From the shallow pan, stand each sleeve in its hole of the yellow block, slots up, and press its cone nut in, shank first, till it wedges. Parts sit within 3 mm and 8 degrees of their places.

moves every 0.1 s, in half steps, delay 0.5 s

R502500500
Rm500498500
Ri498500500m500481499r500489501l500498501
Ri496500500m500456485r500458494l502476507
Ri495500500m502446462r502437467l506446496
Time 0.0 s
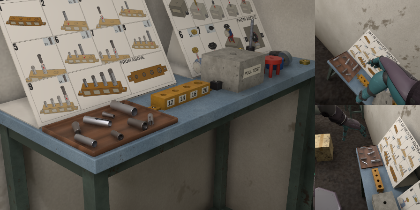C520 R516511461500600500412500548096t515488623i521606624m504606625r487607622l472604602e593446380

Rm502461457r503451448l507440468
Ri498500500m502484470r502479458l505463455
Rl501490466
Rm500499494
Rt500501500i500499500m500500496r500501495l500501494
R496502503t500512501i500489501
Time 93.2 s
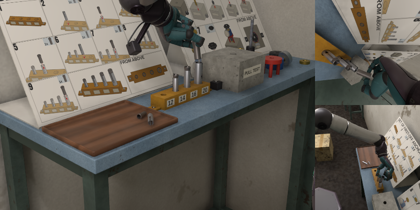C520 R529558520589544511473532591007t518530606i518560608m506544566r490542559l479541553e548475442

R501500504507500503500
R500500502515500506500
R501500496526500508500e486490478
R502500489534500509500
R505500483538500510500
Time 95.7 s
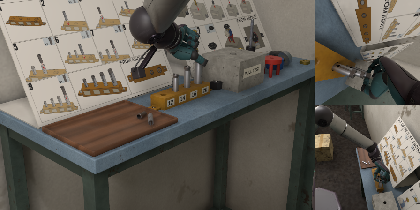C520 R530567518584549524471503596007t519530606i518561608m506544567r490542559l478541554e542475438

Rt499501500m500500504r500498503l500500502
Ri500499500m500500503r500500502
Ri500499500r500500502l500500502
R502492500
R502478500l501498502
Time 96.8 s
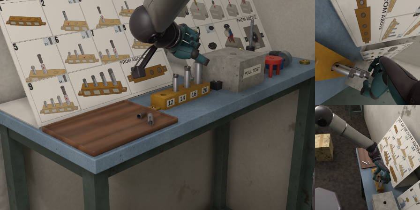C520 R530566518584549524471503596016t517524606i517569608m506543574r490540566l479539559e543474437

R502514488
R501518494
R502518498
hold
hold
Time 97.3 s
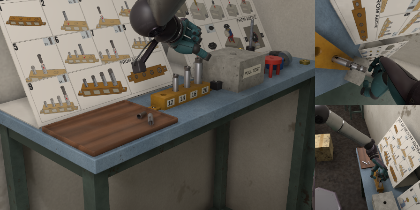C520 R531563513584549524471503596016t517524606i517569608m506543574r490540566l478539559e544471434

hold
R493502491496502503500t500504500i500497501
R483496484497508507500t500505498i500496499m500500499r500500499
R473492472496518515500t501512496i502489496m500500497r500500497l500500498
R465490461496528523500t502518493i503484492m500500497l500500497
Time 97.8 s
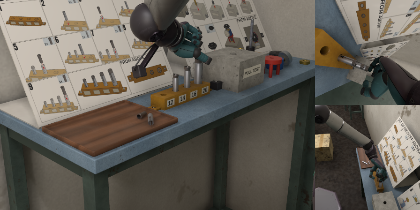C520 R531564512584548525471502596016t517524606i517569607m506543574r490540566l479539559e543472434

R464492451495542535500i502487495m500500497r500500497
R461496445497552545500t499491504i498508505m500500502r500500502l500500502
R462502441502562552500m500500502r500500502l500500502
R462506439507568556500m500500502
R464508441513572557500m500500502r500500501l500500501
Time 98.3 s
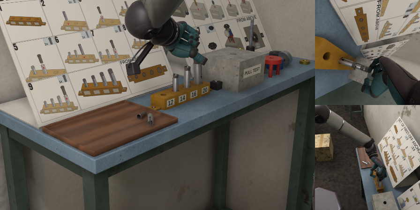C520 R527564509582554518477502597000t518537603i519557603m506543571r490540564l479539557e543471434

R467510443517574558500t500499500i500501500
R469512444523574557500
R471514444529574554500
R471516444534574551500
R471516444540574546500
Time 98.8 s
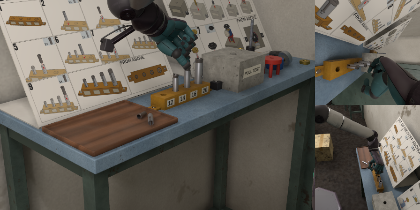C520 R519566497562578491516499599011t517528606i517565608m506543573r490540565l479539559e544471434

R471516446545574543500
R471518446549574539500
R471520442552574532500e459500458
R468522440555574528500
R468526438556572522500
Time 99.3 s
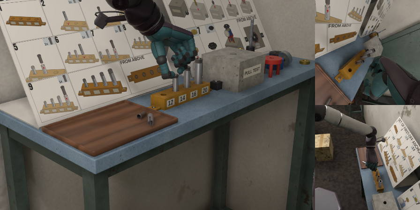C520 R511569486523596487561496579011t517528606i517566608m506543574r490540566l479539559e545468431

R466528437555568516500
R468530436550562510500
R468530440543552505500
R473530447533538503500
R479526459520526501500
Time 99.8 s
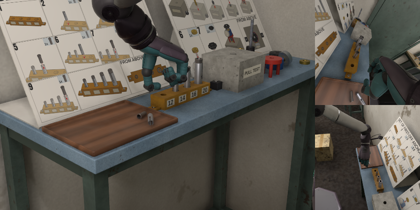C520 R505573476501599516592493538011t517528606i517566608m506543574r490540566l479539559e538468423

R488520474510514500500
hold
hold
hold
hold
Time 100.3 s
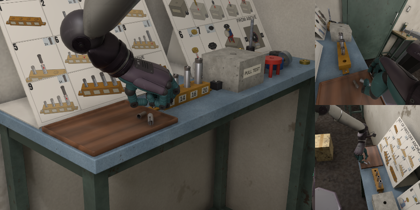C520 R499579466506591541600491504011t517528606i517566608m506543574r490540566l479539559e526475417

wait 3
R502498502
hold
hold
R502512502
R503524504500502500500
R503532504
R502532502
R504526499
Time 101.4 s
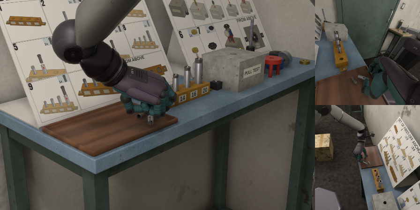C520 R498580465507590542600491501011t517528606i517566608m506543574r490540566l479539559e525476417

R504520499
R502512500
hold
hold
hold
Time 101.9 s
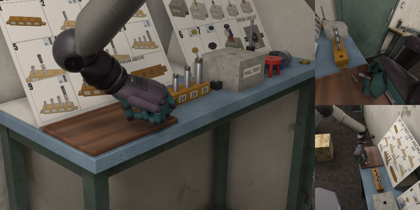C520 R498586465508590542600491500011t517528606i517566608m506543574r490540566l479539559e523479418

Rt500504501i500495500
hold
Ri501495500
Rt500502500i501495500
Ri501495500
Rt499498500i500495500
Rt500498500i500499499
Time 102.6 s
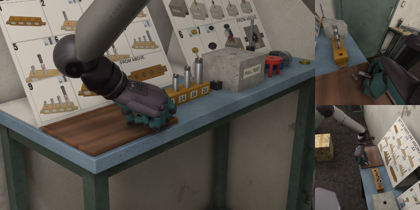C520 R498587465508590542600491500007t518531606i518563608m506543574r490540566l479539559e522480418

Rt500502499i500498498m500500499r500500499l500500499
Rt500505498i501496497m500500497r500500497l501500497
Rt500506498
R502496502t500503499m500500497r500500497l501501497
R502490502i500497499m500500497r500500497
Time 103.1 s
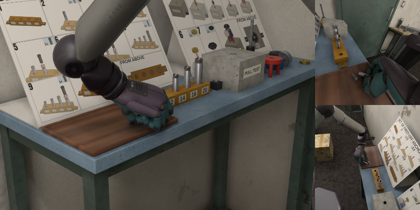C520 R498587465508590542600491500002t518532606i518557608m506543574r490540566l479539559e522480419

R503484504498494500500t500501500i500498500m500500497l500500498
R505482503494486501500m500500497r499501498l500501498
R505480505490476502500m500501498
R506480509484466502500t500503499i501496499
R506478511480456501500
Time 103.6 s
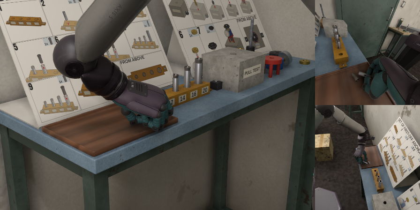C520 R498587465508590542600491500000t518534606i519556607m507543570r491540562l479540556e522480419

R506478515476444500500
R507478517471434498500
R507478519467424495500
R508478523464418491500e562454508
R508480523463414486500
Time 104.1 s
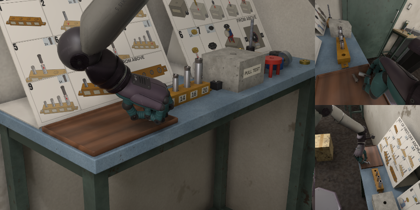C520 R498584466502593538599492514001t518534606i519556608m507544567r490541560l479541554e527475419

R508482523465412483500
R505484521468412479500
R505484521472412476500
R505486521473412472500i500496498r500501500
R505486521477412469500
